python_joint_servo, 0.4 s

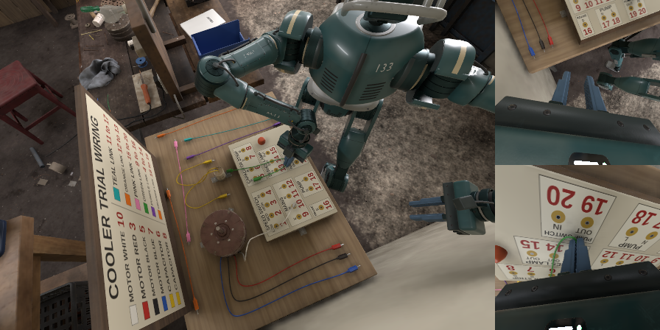R joints 106 27 -119 133 72 -74 -54, 338 -105 819, 27 -10 -96, 31 95 -1, 1. L joints 100 75 -88 109 119 -78 -44, 420 263 980, 9 -51 -85, -98 -19 0, 25. Torso joints 305. Base. Camera 698 -47 1598, -35 -23 -91, -40 91 -8
right.servo_j([1.849, 0.468, -2.078, 2.322, 1.248, -1.295, -0.936])
right.gripper.move(0.001)
left.servo_j([1.752, 1.306, -1.529, 1.911, 2.069, -1.364, -0.768])
left.gripper.move(0.025)
torso.move(0.305)
base.move(0.000, 0.000, 0.000)

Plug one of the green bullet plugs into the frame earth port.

right.servo_j([1.849, 0.470, -2.079, 2.322, 1.249, -1.293, -0.939])
right.gripper.move(0.025)
left.servo_j([1.752, 1.306, -1.529, 1.910, 2.069, -1.364, -0.769])
